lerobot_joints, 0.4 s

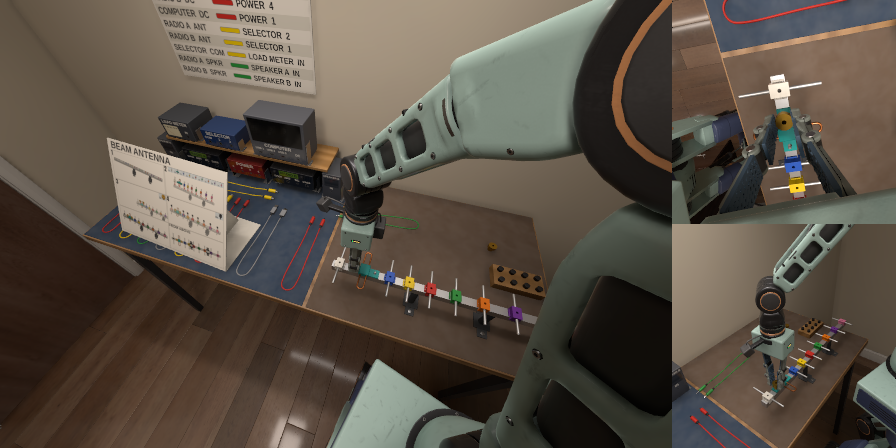R joints -44 17 9 122 -4 41 125, 273 309 132, 0 0 -100, 94 35 0, 22. Torso joints 345. Head 33 52. Camera -17 177 675, 52 34 -78, 55 -84 0
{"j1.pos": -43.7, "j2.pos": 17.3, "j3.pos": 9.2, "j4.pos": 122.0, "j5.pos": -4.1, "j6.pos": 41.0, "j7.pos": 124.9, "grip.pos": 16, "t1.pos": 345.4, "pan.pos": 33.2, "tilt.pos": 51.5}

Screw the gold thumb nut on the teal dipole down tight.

{"j1.pos": -49.9, "j2.pos": 17.1, "j3.pos": 2.4, "j4.pos": 121.7, "j5.pos": -1.5, "j6.pos": 41.5, "j7.pos": 156.8, "grip.pos": 11, "t1.pos": 345.7, "pan.pos": 33.1, "tilt.pos": 51.5}
